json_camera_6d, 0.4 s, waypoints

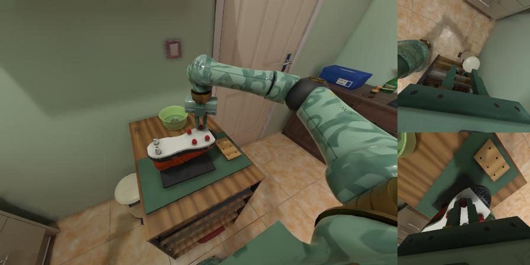R 8 -28 536, 0 73 68, 99 9 -9, 16. L -547 152 264, -11 67 74, -59 -64 49, 34. Base. Head -26 43. Camera 553, 0 -74 -68
{"right": {"position": [0.008, -0.028, 0.536], "rotation": [0.133, -0.675, 0.726, 0.991, 0.094, -0.095], "gripper": 0.016}, "left": {"position": [-0.547, 0.152, 0.264], "rotation": [-0.799, 0.386, -0.462, -0.592, -0.639, 0.490], "gripper": 0.034}, "base": [0.000, 0.000, 0.000], "head": [-0.458, 0.744]}

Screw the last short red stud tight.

{"right": {"position": [0.009, -0.028, 0.537], "rotation": [0.890, -0.308, 0.335, 0.455, 0.605, -0.653], "gripper": 0.000}, "left": {"position": [-0.547, 0.152, 0.264], "rotation": [-0.799, 0.385, -0.462, -0.593, -0.639, 0.491], "gripper": 0.034}, "base": [0.000, 0.000, 0.000], "head": [-0.458, 0.744]}
